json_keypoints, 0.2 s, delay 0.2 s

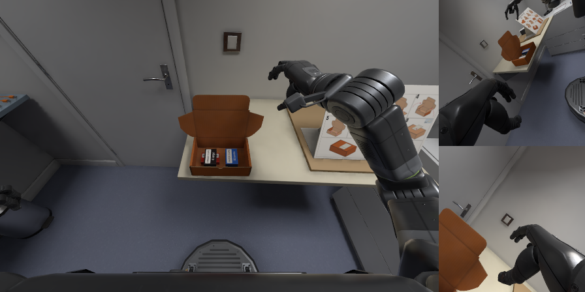R 479 -167 1204, 57 15 -81, 79 20 59, 77, tips 15 0 124, 23 93 125, 6 93 126, -10 41 66, -21 39 60. L 176 496 1080, 12 -15 -98, -70 69 -19, 38, tips 15 -21 124, 24 -75 125, 7 -74 125, -10 -40 65, -21 -39 59. Base. Camera 69 1 1446, 64 0 -77, 0 -100 0
{"right": {"points": [411.2, -185.1, 1301.0, 440.9, -176.5, 1175.2, 517.4, -157.1, 1232.4], "thumb": [14.9, 0.3, 124.3], "index": [23.3, 92.7, 125.3], "middle": [6.3, 92.8, 125.7], "ring": [-9.8, 40.6, 66.1], "little": [-21.0, 39.0, 59.6]}, "left": {"points": [161.6, 514.7, 1198.1, 155.4, 516.4, 1074.8, 195.7, 476.2, 1085.9], "thumb": [15.0, -21.2, 123.8], "index": [23.6, -74.5, 125.1], "middle": [6.5, -74.0, 124.9], "ring": [-9.9, -40.1, 65.3], "little": [-21.3, -39.3, 59.1]}, "base": [0.0, 0.0, 0.000]}

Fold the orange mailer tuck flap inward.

{"right": {"points": [398.6, -87.8, 1322.4, 447.7, -91.4, 1202.7, 517.3, -88.2, 1270.7], "thumb": [15.0, 0.2, 124.3], "index": [23.3, 92.8, 125.2], "middle": [6.3, 93.0, 125.7], "ring": [-9.8, 40.6, 65.3], "little": [-20.7, 39.0, 59.6]}, "left": {"points": [244.7, 484.2, 1201.7, 245.1, 476.2, 1079.7, 268.7, 437.5, 1091.3], "thumb": [15.5, -28.0, 123.5], "index": [23.2, -67.7, 124.8], "middle": [6.5, -67.2, 124.6], "ring": [-10.0, -40.2, 65.8], "little": [-20.8, -39.3, 58.5]}, "base": [0.2, -0.2, 0.000]}
